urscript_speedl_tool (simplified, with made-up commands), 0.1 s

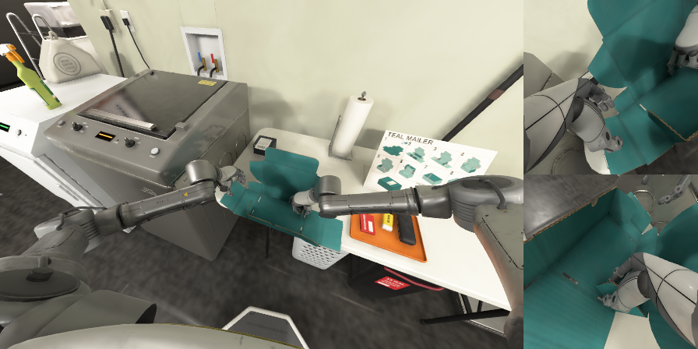R 191 701 432, 27 96 4, -88 22 41, 0, tips 17 41 134, 23 56 131, 4 52 125, -14 116 131. L -112 602 498, 12 99 5, -51 11 -86, 61, tips 12 -12 134, 25 -89 136, 7 -91 135, -11 -90 132. Base. Head 11 46. Camera 1466, 0 72 69, 100 0 0

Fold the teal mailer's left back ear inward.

right: speedl(in_tool([0.000, 0.000, 0.000, 0.00, 0.00, 0.00]), a=5)
right: rq_move(255)
right: set_thumb([0.000, 0.000, 0.000])
right: set_index([0.000, 0.000, 0.000])
right: set_middle([0.000, 0.000, 0.000])
right: set_ring([0.000, 0.000, 0.000])
left: speedl(in_tool([-0.053, -0.120, 0.053, -0.39, 0.09, -0.42]), a=5)
left: rq_move(123)
left: set_thumb([-0.008, 0.118, 0.010])
left: set_index([0.000, -0.065, 0.010])
left: set_middle([0.000, -0.019, 0.010])
left: set_ring([0.000, 0.000, 0.000])
set_base([0.000, 0.000, 0.00])
set_head([0.00, 0.00])
